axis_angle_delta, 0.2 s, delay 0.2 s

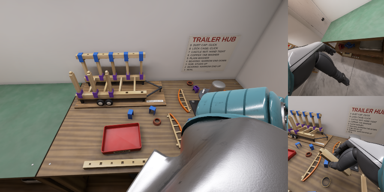R 49 -511 163, 48 37 -80, 60 -80 0, 20, tips 15 27 124, 21 61 125, 4 62 125. L 472 378 241, 0 0 -100, -100 0 0, 96, tips 15 12 123, 21 -106 124, 4 -106 125. Base. Head -54 44. Camera 98 -67 564, 42 -59 -69, -81 -58 0

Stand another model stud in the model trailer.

right position: 11.6 2.9 2.4; rotation: 0.61 -0.79 0.00 15.6; gripper: 0.5; thumb: 0.2 2.1 -0.7; index: -0.1 -1.3 -0.5; middle: 0.0 -0.6 -0.3
left position: 0.0 0.0 0.0
base: 0.0 0.0 0.0
